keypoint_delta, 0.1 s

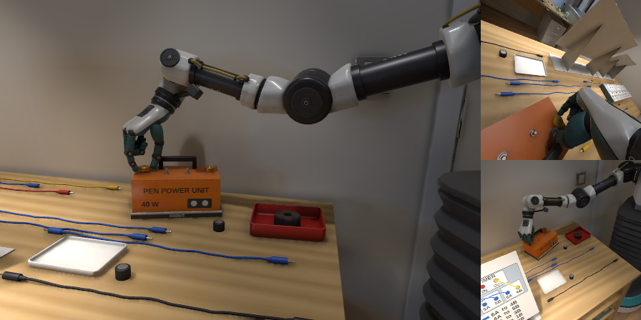R -215 209 801, 0 100 0, -81 0 -59, 15, tips 15 25 125, 15 68 125, 7 43 74, -10 40 66, -21 39 60. Base. Camera 1138, 1 23 97, 100 -3 0

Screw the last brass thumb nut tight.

R500500500487501491512501510t500506500i501490500m500500500r500500500l500500500 B500500500
